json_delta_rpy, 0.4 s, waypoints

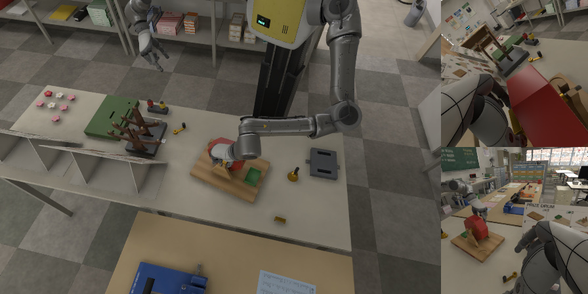R 474 -341 328, -24 52 -82, 91 42 0, 51, tips 11 5 134, 16 97 135, 7 47 80, -11 43 71. L 654 117 154, 0 0 -100, -19 98 0, 28, tips 14 -20 134, 17 -80 135, 7 -48 68, -11 -47 60. Camera 1058 410 1039, -44 -32 -84, -60 80 0

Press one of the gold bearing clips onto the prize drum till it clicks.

{"right": {"position": {"x": -0.3, "y": -0.1, "z": 0.1}, "thumb": {"thumb_x": -0.4, "thumb_y": 0.3, "thumb_z": 0.0}, "index": {"index_x": 0.0, "index_y": 0.3, "index_z": 0.0}, "middle": {"middle_x": 0.0, "middle_y": 0.1, "middle_z": -0.6}, "ring": {"ring_x": 0.0, "ring_y": 0.0, "ring_z": 0.1}}, "left": {"position": {"x": -0.3, "y": 0.1, "z": 20.4}, "grip": 0.43, "thumb": {"thumb_x": -2.1, "thumb_y": 10.8, "thumb_z": -0.3}, "index": {"index_x": 0.0, "index_y": -13.7, "index_z": 0.0}, "middle": {"middle_x": 0.0, "middle_y": 1.0, "middle_z": 6.0}, "ring": {"ring_x": 0.0, "ring_y": 3.5, "ring_z": 7.9}}}
